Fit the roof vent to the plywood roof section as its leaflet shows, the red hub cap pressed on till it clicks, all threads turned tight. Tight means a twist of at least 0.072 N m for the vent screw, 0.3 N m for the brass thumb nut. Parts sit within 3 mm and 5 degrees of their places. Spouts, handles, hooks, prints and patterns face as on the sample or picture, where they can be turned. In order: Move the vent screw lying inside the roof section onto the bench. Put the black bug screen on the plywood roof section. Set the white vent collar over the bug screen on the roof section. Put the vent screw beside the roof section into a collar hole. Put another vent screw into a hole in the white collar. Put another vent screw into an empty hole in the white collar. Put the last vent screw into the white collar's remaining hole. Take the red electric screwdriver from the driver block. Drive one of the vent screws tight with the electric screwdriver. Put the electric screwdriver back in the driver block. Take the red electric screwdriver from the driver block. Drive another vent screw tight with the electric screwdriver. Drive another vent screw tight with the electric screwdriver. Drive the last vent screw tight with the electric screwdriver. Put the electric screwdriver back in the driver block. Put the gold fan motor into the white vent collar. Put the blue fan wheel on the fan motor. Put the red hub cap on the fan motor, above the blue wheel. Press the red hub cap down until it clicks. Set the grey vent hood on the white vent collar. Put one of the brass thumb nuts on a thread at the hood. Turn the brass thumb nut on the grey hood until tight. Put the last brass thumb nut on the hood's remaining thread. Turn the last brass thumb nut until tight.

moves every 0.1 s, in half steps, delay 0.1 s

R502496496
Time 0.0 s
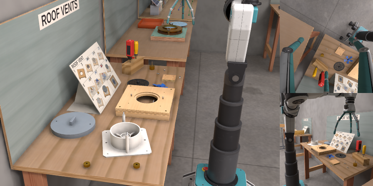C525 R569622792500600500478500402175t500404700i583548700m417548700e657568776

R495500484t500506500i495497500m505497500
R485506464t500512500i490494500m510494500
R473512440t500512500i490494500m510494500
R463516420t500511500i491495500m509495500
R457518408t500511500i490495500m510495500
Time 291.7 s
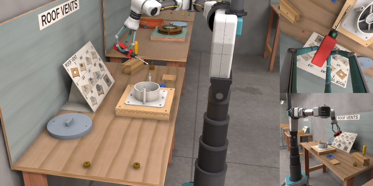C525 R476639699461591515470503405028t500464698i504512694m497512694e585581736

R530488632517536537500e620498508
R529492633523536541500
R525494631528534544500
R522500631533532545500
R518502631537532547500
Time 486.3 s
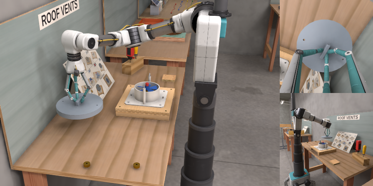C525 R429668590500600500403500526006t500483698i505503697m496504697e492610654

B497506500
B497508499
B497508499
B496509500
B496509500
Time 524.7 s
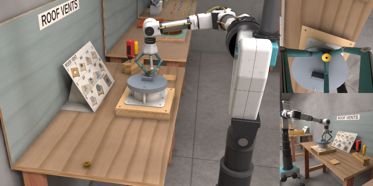C525 R514675675500600499592499460021t500483666i515509666m486509666e599584643

R502494496500606500500t500509495i487493493m512493494
R502494496502630499500
R502494496502640499500
R502494496502642499500
R502494496502644499500t500511494i485493492m513491492e496496501
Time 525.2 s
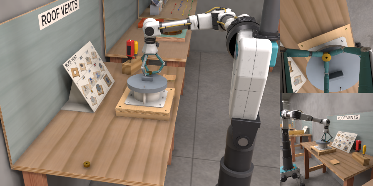C525 R514674675500600499530499404021t500483666i516508666m486509666e599584643

R502494496500644500500t500513493i483492490m515490491
R502494496500644500500t500515491i481490488m517489489
R502494496500644500500m518489488
R502494496502644499500m518489489
R502494496500644497500i482490489m518490489
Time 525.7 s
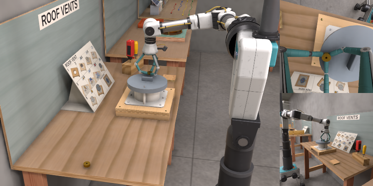C525 R514675675500600499436499424021t500483665i515508666m485508666e600584643

R502494496500644497500t500514492
R502494496500644500500
R502494496502644499500t500512493i484491490m515491491
R502494496502644499500t500514492i482490489m517490490
R502494496502644499500
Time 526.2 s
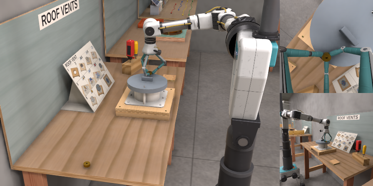C525 R514675675500600499401500513021t500483665i515508666m486509666e600584643

R502494496500644500500
R502494496500644500500
R502494496500644500500e496498501
R502494496500644497500
R502494496500642497500
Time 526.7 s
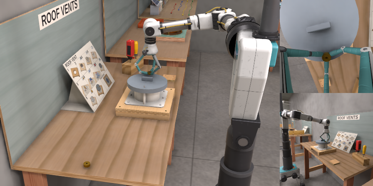C525 R514675675500600499457501590021t500483665i515508666m486509666e600584643

R502494496500642500500
R502494496500644500500
R502494496500644500500
R502494496502644499500
R502494496502644499500
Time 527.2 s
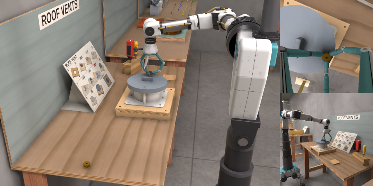C525 R514675675500600499553501585021t500483665i515508666m486509666e600584643

R502492496502644499500
R502492496500620500500t500513493i482491489
R502494496500578500500
Rt500511494i484492490m514491491
Rt500508496i487494493m511493494
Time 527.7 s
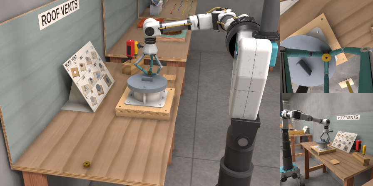C525 R514675675500600499595500530021t500483665i515508666m486509666e600585643

hold
Rt500509496
R502494496500492500500t500507497i490495495m509494495e491494502
R502494496500456500500t500502499i496498499m503498499e493496500
R502494496500412500500t500499500i500500501m500501500
